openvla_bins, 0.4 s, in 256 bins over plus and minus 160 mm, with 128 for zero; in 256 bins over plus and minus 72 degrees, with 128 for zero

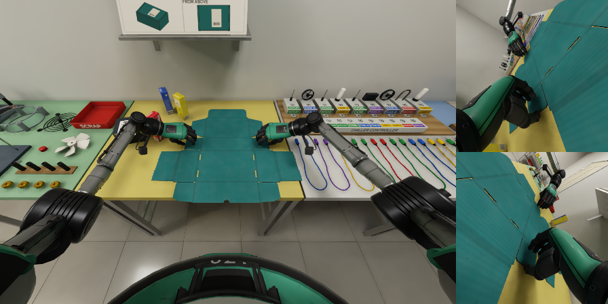R 170 -40 712, -20 32 93, -98 -13 -16, 31, tips 13 24 124, 21 70 125, 4 70 125, -12 70 122, -27 72 109. L -183 -41 713, 20 33 92, -98 14 16, 31, tips 13 -24 124, 21 -70 125, 4 -70 125, -12 -70 122, -28 -72 109. Base. Head 0 48. Camera 1392, 0 -64 -77

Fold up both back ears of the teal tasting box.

121 128 127 128 128 128 51 129 128 129 128 128 128 128 128 128 128 128 128 128 128 128 135 127 127 128 128 128 81 129 128 128 128 128 128 128 128 128 128 128 128 128 128 128 128 128 128 128 128
